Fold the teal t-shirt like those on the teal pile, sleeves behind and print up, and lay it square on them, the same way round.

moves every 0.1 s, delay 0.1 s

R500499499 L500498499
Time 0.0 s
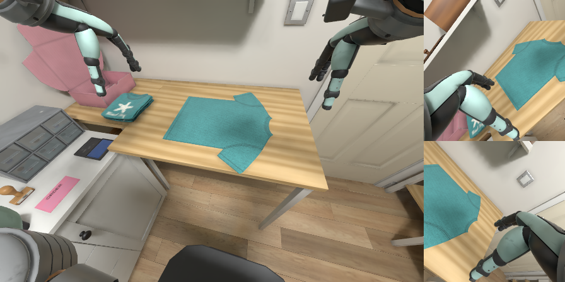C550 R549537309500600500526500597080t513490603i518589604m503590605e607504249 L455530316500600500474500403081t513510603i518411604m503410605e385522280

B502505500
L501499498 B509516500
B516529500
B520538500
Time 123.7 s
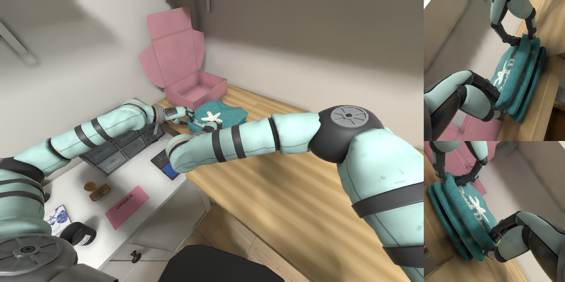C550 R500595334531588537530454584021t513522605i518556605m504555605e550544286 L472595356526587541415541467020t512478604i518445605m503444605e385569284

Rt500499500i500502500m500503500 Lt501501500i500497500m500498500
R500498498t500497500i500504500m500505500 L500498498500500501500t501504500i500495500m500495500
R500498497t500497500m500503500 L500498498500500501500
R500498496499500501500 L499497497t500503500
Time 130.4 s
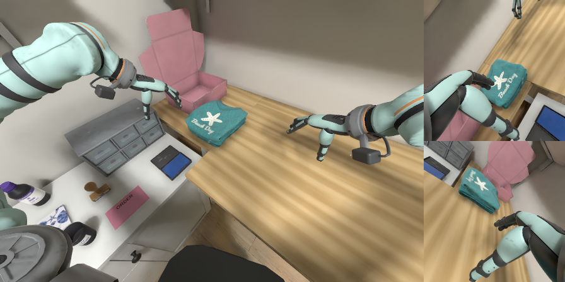C550 R559576309497600506458493591080t512490603i518589604m503590605e627553242 L462564334500600500417500445081t513510603i518411604m504410605e382538283

hold
hold
hold
hold
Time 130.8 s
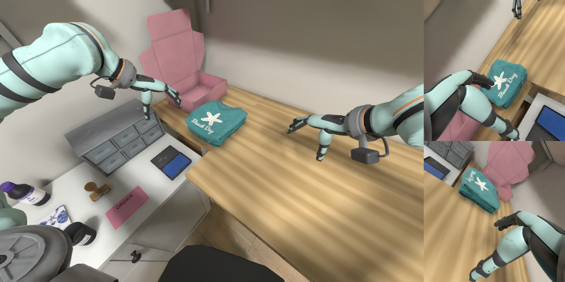C550 R558576309497600506458493591080t512490603i518589604m503590605e627553242 L462564334500600500417500445081t513510603i518411604m504410605e382538283

hold
hold
hold
hold
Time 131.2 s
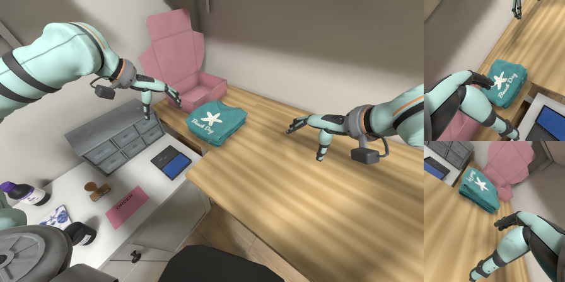C550 R558576309497600506458493591080t512490603i518589604m503590605e627553242 L462564334500600500417500445081t513510603i518411604m504410605e382538283

hold
hold
hold
hold
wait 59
done
